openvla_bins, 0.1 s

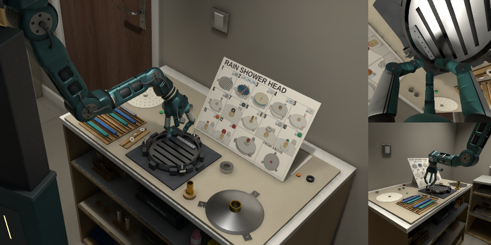R -20 19 1753, 9 71 70, -96 -12 24, 28, tips 0 -23 152, 19 11 153, -19 11 153. Base. Camera 1171, 3 -79 -61

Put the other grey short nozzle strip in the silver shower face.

114 119 137 126 127 130 49 128 128 128 128 128 128 128 128 128 128 128 128
